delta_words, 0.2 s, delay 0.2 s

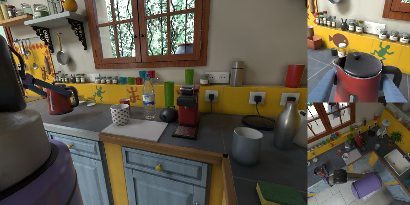R -713 211 1006, -2 51 86, 100 1 1, 131. Camera 404, -1 29 96, 100 5 0

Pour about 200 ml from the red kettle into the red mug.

R up 15 near 1 tipaway 0 close 10
